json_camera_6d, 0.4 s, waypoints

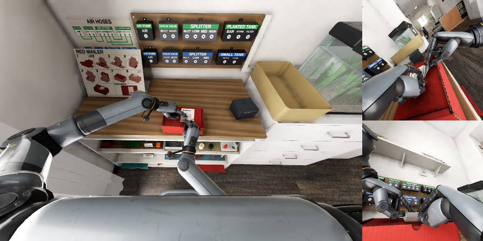R 31 8 641, -16 -59 79, 48 -74 -46, 0, tips 16 40 123, 24 50 125, 6 45 64, -14 43 56. L -42 -14 693, 21 52 83, -96 28 6, 0, tips 35 -78 95, 30 -118 117, 6 -40 65, -13 -38 60. Base. Head 0 55. Camera 1425, 0 -57 -82
{"right": {"position": [0.031, 0.008, 0.641], "rotation": [-0.861, -0.305, -0.407, 0.482, -0.744, -0.463], "gripper": 0.000, "thumb": [0.016, 0.040, 0.123], "index": [0.024, 0.050, 0.125], "middle": [0.006, 0.045, 0.064], "ring": [-0.014, 0.043, 0.056]}, "left": {"position": [-0.042, -0.014, 0.693], "rotation": [0.201, 0.804, -0.559, -0.957, 0.284, 0.063], "gripper": 0.000, "thumb": [0.035, -0.078, 0.095], "index": [0.030, -0.118, 0.117], "middle": [0.006, -0.040, 0.065], "ring": [-0.013, -0.038, 0.060]}, "base": [0.000, 0.000, 0.000], "head": [-0.002, 0.961]}

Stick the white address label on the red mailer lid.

{"right": {"position": [0.032, 0.008, 0.643], "rotation": [-0.861, -0.306, -0.407, 0.483, -0.744, -0.463], "gripper": 0.000, "thumb": [0.020, 0.052, 0.120], "index": [0.023, 0.041, 0.122], "middle": [0.006, 0.045, 0.064], "ring": [-0.013, 0.043, 0.057]}, "left": {"position": [-0.043, -0.006, 0.702], "rotation": [0.202, 0.803, -0.561, -0.966, 0.256, 0.020], "gripper": 0.000, "thumb": [0.035, -0.077, 0.095], "index": [0.028, -0.100, 0.124], "middle": [0.006, -0.040, 0.065], "ring": [-0.013, -0.038, 0.060]}, "base": [0.000, 0.000, -0.001], "head": [-0.001, 0.961]}
